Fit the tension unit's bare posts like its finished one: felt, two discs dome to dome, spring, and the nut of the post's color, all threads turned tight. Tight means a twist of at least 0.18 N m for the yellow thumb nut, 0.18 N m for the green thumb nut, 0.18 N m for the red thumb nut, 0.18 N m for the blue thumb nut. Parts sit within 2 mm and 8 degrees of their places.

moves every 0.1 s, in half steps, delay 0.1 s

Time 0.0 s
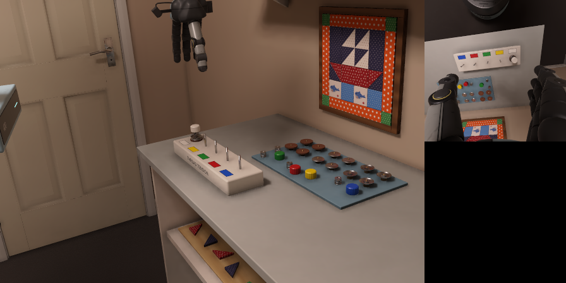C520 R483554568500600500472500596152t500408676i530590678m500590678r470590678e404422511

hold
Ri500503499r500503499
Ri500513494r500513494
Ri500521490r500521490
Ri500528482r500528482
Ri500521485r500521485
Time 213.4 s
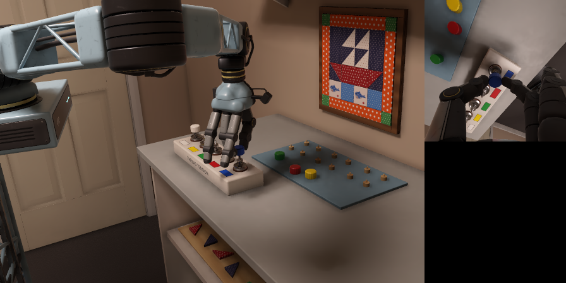C520 R509607528500600500441500419024t500475676i530606672m500522678r470594676e475517420

R500504500
hold
R500502500
R500502500
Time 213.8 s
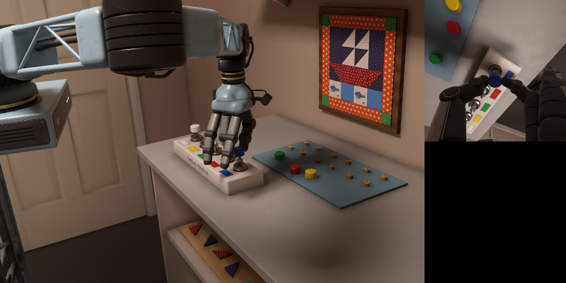C520 R509608529500600500441500419024t500475676i530606672m500522678r470594676e475517420

R500504500
hold
R498502501
R498504501
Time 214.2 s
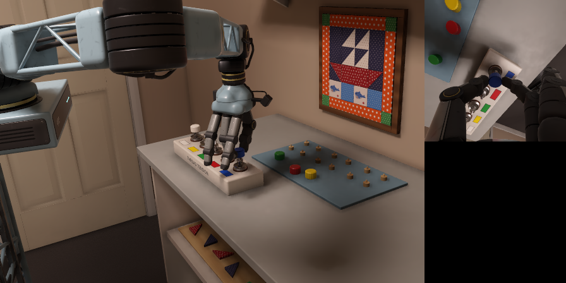C520 R509608529500600500441500419024t500475676i530606672m500522678r470594676e475518420

R500508500
R500508500
hold
R500500500
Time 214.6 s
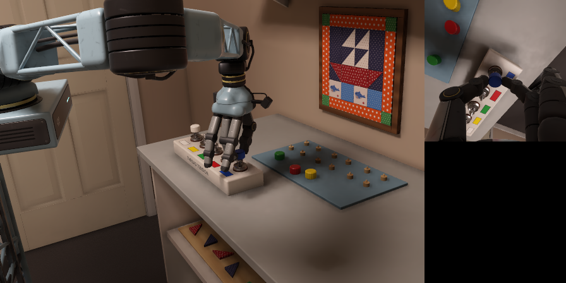C520 R509610528500600500441500419024t500475676i530606672m500522678r470594676e475518420

hold
R498500501
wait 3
R498500501500516500500
R498500501500534500500
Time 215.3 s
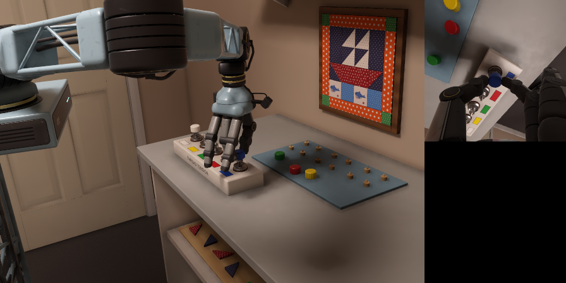C520 R509610528500600500437500422024t500475676i530606672m500522678r470594676e475518420

R500500500500556500500e501498502
R500500500500572500500e500502500
R500500500500580500500e500500500
R500500500500582500500e501496502
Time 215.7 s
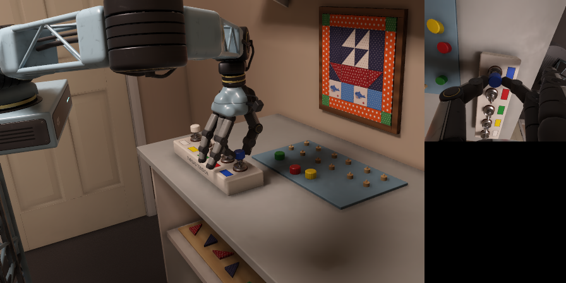C520 R509610528500600500408500460024t500475676i530606672m500522678r470594676e475517420

R500500500500582500500e500496500
R500500500500582500500
R500500500500582500500e501498502
R500500500500582500500
